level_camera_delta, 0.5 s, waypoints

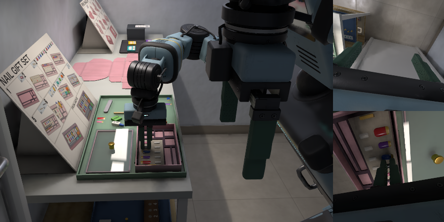R -51 504 760, 0 100 0, -100 0 -8, 7. L 91 203 326, 0 100 0, 5 0 -100, 110. Base. Camera 536, 1 46 89, 100 -2 0

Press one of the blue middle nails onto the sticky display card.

R500503489500503500521 L500500500 B500500500
